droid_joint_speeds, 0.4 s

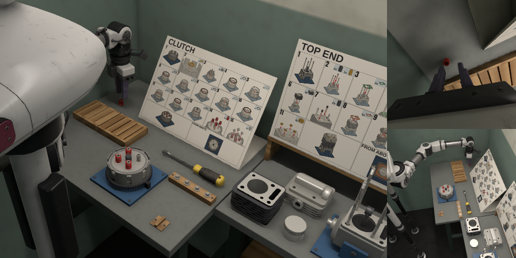R joints -51 86 90 62 -87 -89 14, 850 224 862, -1 -1 -100, -42 -91 1, 30. Torso joints 646. Base. Camera -182 -522 1643, 74 33 -59, 45 -89 6

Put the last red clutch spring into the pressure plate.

[0.06, -0.04, 0.00, -0.15, 0.03, 0.04, 0.11, 0.73, 0.000, 0.000, 0.000, 0.000]
